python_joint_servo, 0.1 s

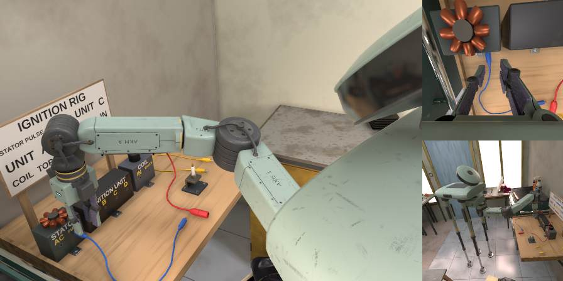R joints 22 103 -82 83 -81 96 44, 772 206 82, 8 2 -100, 31 -95 0, 30. Torso joints 605. Camera 64 336 648, 70 -52 -49, -62 -78 -6
arm.servo_j([0.386, 1.806, -1.433, 1.452, -1.409, 1.678, 0.775])
arm.gripper.move(0.030)
torso.move(0.605)

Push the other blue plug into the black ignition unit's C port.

arm.servo_j([0.547, 1.809, -1.378, 1.699, -1.498, 1.568, 1.032])
